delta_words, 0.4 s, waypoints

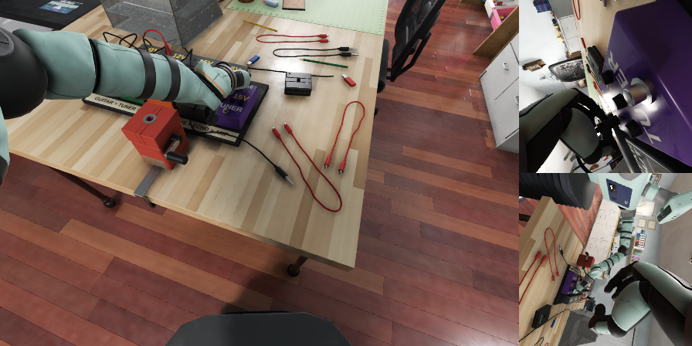R 412 174 318, -46 59 67, -87 -13 -48, 12, tips 14 22 90, 15 56 92, 6 36 63. L -74 398 552, -37 52 77, -91 -6 -40, 2, tips 12 -29 89, 15 -49 92, 5 -38 53. Base. Head -1 44. Camera 474, 0 84 54, 100 0 0

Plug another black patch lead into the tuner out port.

R right 0 tipaway 0 open 1t500500500i500500500m500500500 L right 1 up 3 tipaway 0 close 2t503487493i503514491m500500500 B500500500
